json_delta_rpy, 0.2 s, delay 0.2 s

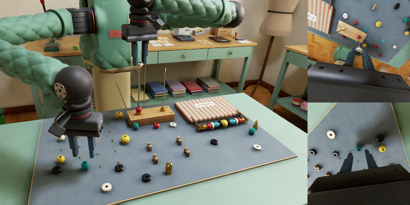R 895 -365 72, 0 0 -100, -48 -88 0, 37. L 720 -128 258, 0 0 -100, 10 -100 0, 24. Camera 1409 -410 500, -79 39 -48, 43 90 4

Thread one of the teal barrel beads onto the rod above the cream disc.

{"right": {"position": {"x": 1.1, "y": -0.5, "z": -18.1}}, "left": {"position": {"x": 0.5, "y": -0.5, "z": -10.9}, "grip": 0.20}}
